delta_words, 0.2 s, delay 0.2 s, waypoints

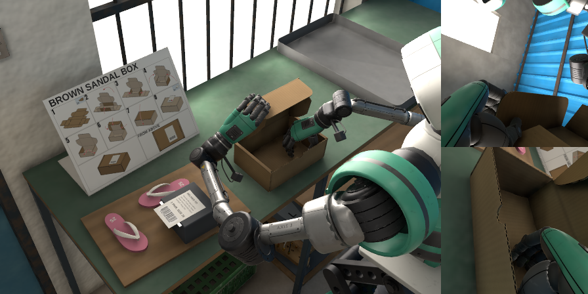R 259 1027 1063, 5 99 11, -100 5 0, 36, tips 15 22 124, 21 74 126, 4 72 126, -13 72 122, -27 75 109. L 119 823 1034, 51 -11 85, -49 78 39, 0, tips 18 -49 116, 20 -66 124, 4 -58 122, -12 -65 122, -28 -68 109. Base. Camera 1867, 0 69 73, 100 -1 0

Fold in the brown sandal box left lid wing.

R right 2 down 11 near 2 tipnear 1 tipright 2 open 4t500499500i503506500m500499499r500500500l500500500 L left 1 down 16 away 2 tipaway 3 tipleft 6 open 6t497513506i501503501m500503502r500508500l500508500 B500500500
